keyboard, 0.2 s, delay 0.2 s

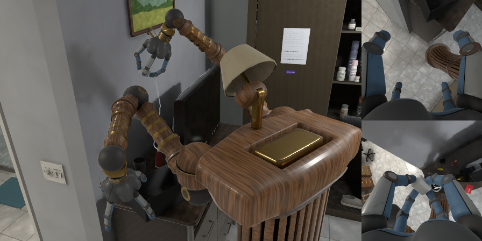R -180 393 1422, -52 83 19, 84 54 -5, 43, tips 0 -33 178, 26 1 178, 0 30 178, -26 1 178. L -229 742 905, -1 91 40, 51 -34 79, 195, tips 0 110 179, 110 0 179, 0 -110 179, -110 0 179. Camera 2220, -2 42 91, 100 4 0

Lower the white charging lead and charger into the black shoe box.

R> a1 f40 l2 x14
